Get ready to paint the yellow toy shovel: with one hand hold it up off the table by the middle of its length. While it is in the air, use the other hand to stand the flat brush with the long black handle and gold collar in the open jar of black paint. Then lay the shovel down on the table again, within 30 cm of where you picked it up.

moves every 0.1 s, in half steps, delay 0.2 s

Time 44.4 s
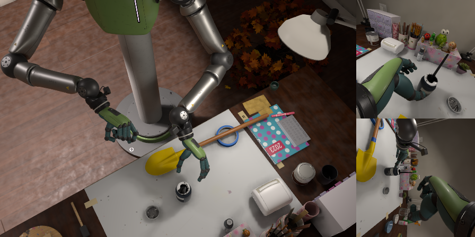C563 R444782370497568427597484481029t516517607i516577608m507544574r490541566l478539560e345760442 L502817354470564430408500539071t515496624i521411626m504411625r487410621l474412610e539796468

L479522458t500497500i500502500m500503500r500503500l499500500e471498467
L485518466t500495500i500504500m500505500r500505500l499501500
L490514473i500504500
L493508485i499501500m500501500
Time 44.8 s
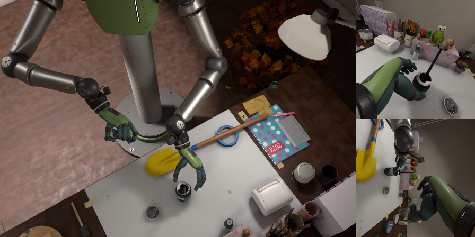C563 R444782370497568427597485481029t516517607i516577608m507544574r490541566l478539560e345760443 L497821344470564430408500540068t515495624i521412626m504412625r488412621l473414610e533796461

Lt500492500i499504500m500502500
Lt500498500i500501500m500501500
Lt500494500i500504500m500503500r500506500l499502498
Lt500497500i500503500m500504500r500505500l499497498
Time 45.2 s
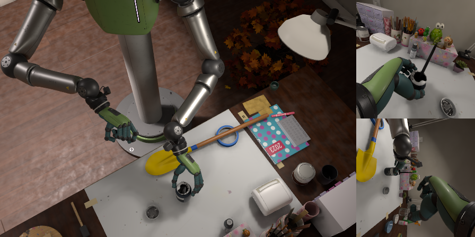C563 R444782370497568427597485481029t516517607i516577608m507544574r490541566l478539560e345760442 L496823342470564430408500540058t515488625i521416626m504416625r488415622l474417611e531796460

Lt500496500i500505500m500505500r500505500l499498498
Lt499501500i500505500m500505500r500505500l499502499
Li500505500m499500500r500505500l500505500
Li500505500m500499500r500505500l500506500
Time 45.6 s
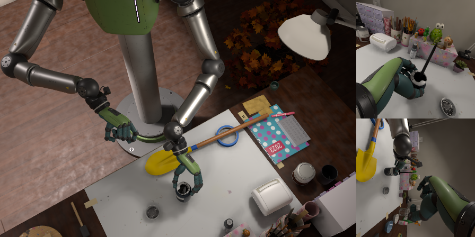C563 R444782370497568427597484481029t516517607i516577608m507544574r490541566l478539560e345760443 L496823342470564430408500540053t516487625i521420626m504419626r488421622l472415609e531796460

Li500505500r500505500l500506500
Li500506500r500505500l500506500
Lt500497500i500502500m500501500r500501500
Lt500490499i500504499m500503499r500501500
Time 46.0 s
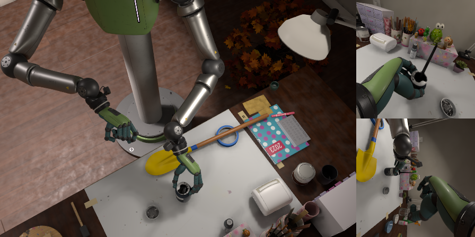C563 R444782370497568427597484481029t516517607i516577608m507544574r490541566l478539560e345760442 L496823342470564430408500540052t515489625i521426626m504419626r487426622l472423609e531796460

Lt501483498i500507498m500505499r500502499
Lt501482497i500509498m500505499l500501500
Lt500482497i500510498m500505499l500502500
Lm500506499r500502500
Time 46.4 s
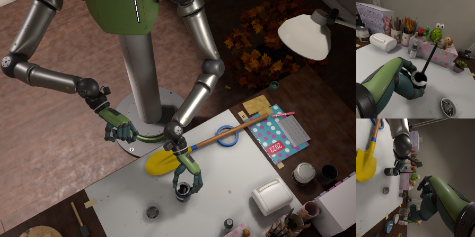C563 R444782370497568427597484481029t516517607i516577608m507544574r490541566l478539560e345760443 L496823342470564430408500540048t516487624i521427625m504420625r487427622l473426609e531796460

hold
hold
L504488501
L511476503
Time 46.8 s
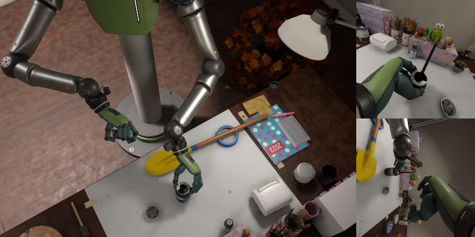C563 R444782370497568427597484481029t516517607i516577608m507544574r490541566l478539560e345760443 L496823342470564430408500540047t516486624i521427625m504421625r487427622l473428609e531796460

L526472502
L540478505
L552486506e543486513
L557492507
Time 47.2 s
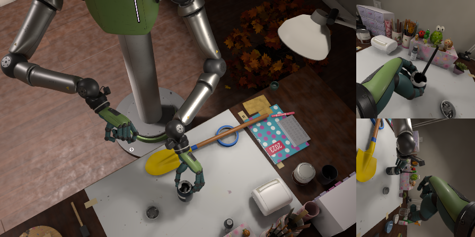C563 R444782370497568427597484481029t516517607i516577608m507544574r490541566l478539560e345760443 L500819342470564430408500540046t515485624i521428625m504421625r487427622l473428609e535795461

L560496507
L560498507
L561498506
L560498507e540482516
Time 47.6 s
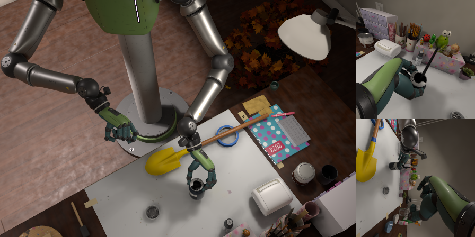C563 R444782370497568427597484481029t516517607i516577608m507544574r490541566l478539560e345760443 L512818343470564430408500540046t515485624i521428625m504421625r487427622l473428609e543792465

L558496506e540480516
L554498507e534482516
L548500507
L543504505
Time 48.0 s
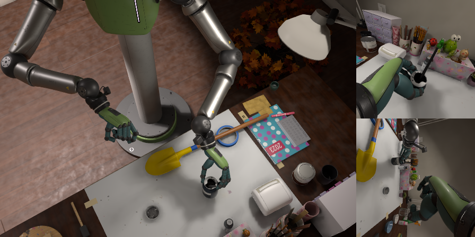C563 R444782370497568427597484481029t516517607i516577608m507544574r490541566l478539560e345760443 L525818345470564430408500540046t515485624i521428625m504421625r487426622l473428609e551788468

L530512504
L518520504
L509520503
L504516501t501483498l500501500
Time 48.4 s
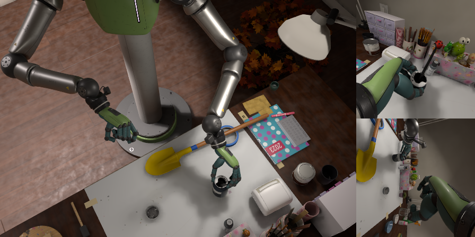C563 R444782370497568427597484481029t516517607i516577608m507544574r490541566l478539560e345760443 L533820346470564430408500540046t515485624i521428625m504421625r487426622l473428609e554787471

L503508500t501489499i499503500m500502500r501498500l500496501
Lt500501500i500492500m500496500r500491500l500488501
Lt499509500i500485500m500491500r501490500l500483500
Lt499511500i500486500m500492500r500488500
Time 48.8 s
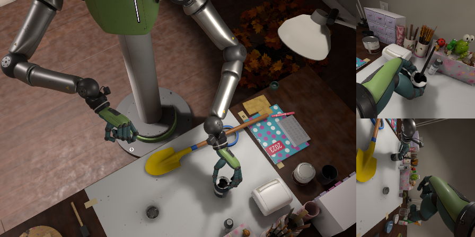C563 R444782370497568427597484481029t516517607i516577608m507544574r490541566l478539560e345760443 L534823346469564430408500540047t516485624i521426626m504420625r487425622l473425610e553788471

Ll500494499
Lt500503500i500497500l500498499
hold
hold
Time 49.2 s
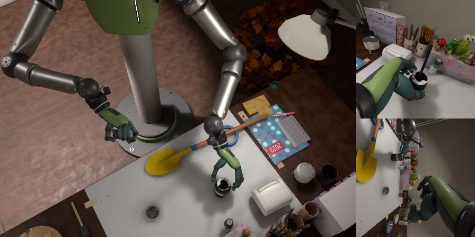C563 R444782370497568427597484481029t516517607i516577608m507544574r490541566l478539560e345760443 L534823346470564430408500540069t515495624i521412626m504412625r488412622l472410609e553788471

hold
L505494515
L512484534
L521474553e546476544
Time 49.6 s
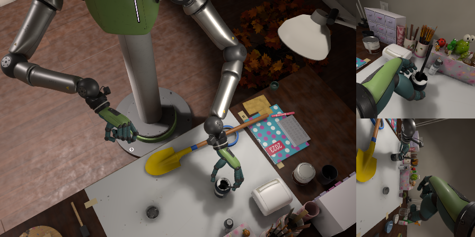C563 R444782370497568427597484481029t516517607i516577608m507544574r490541566l478539560e345760443 L534823346470564430408500540069t515495624i521411626m504411625r488412622l473413610e554788472

L523468563e555466553
L514458569
L501450568500502500500
L491448564
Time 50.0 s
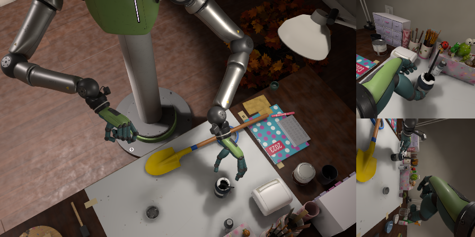C563 R444782370497568427597484481029t516517607i516577608m507544574r490541566l478539560e345760443 L539817358470564430408500539069t515495624i521411626m504411625r488412622l473413610e564782483

L486448558e535464536
L484452551e529466528
L485458544e525468524
L488466536e519474518
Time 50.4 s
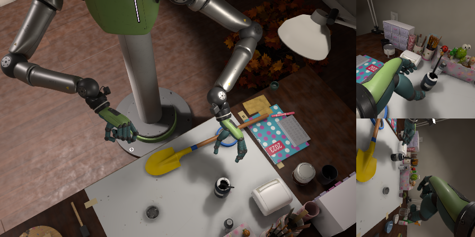C563 R444782370497568427597484481029t516517607i516577608m507544574r490541566l478539560e345760443 L537806372470564430408500540069t515495624i521411626m504411625r488412622l473413610e572774491

L492476526e513480512
L495488514
hold
hold
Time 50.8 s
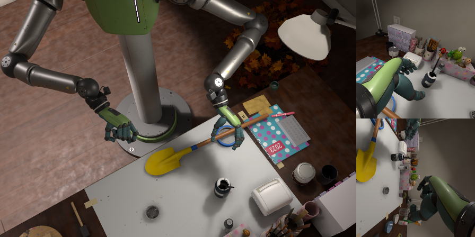C563 R444782370497568427597484481029t516517607i516577608m507544574r490541566l478539560e345760443 L535799379470565430408500540069t515495624i521411626m504411625r488412622l473413610e575770494

hold
hold
hold
hold
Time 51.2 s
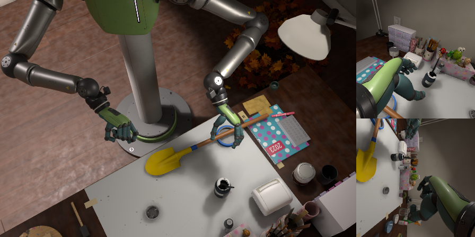C563 R444782370497568427597484481029t516517607i516577608m507544574r490541566l478539560e345760443 L535799379469565430408500540069t515495624i521411626m504411625r488412622l473413610e575770494

hold
hold
hold
hold
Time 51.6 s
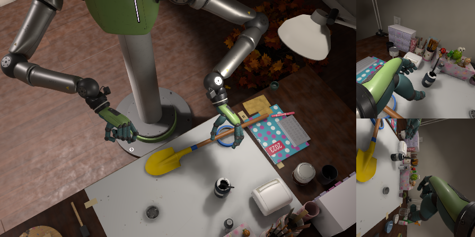C563 R444782370497568427597484481029t516517607i516577608m507544574r490541566l478539560e345760443 L535799379469565430408500540069t515495624i521411626m504411625r488412622l473413610e575770494

hold
hold
hold
hold
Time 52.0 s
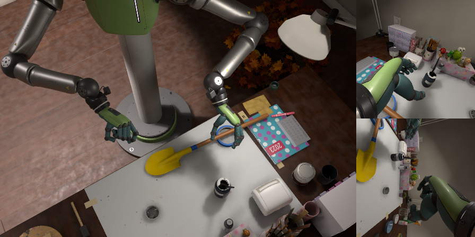C563 R444782370497568427597484481029t516517607i516577608m507544574r490541566l478539560e345760442 L535799379469565430408500540069t515495624i521411626m504411625r488412622l473413610e575770494

hold
hold
hold
hold
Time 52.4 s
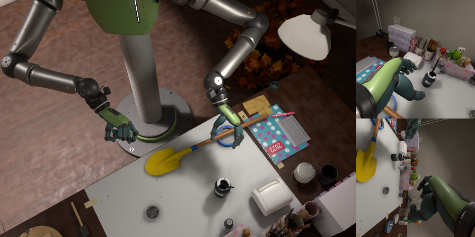C563 R444782370497568427597484481029t516517607i516577608m507544574r490541566l478539560e345760442 L535799379469565430408500540069t515495624i521411626m504411625r488412622l473413610e575770494

done
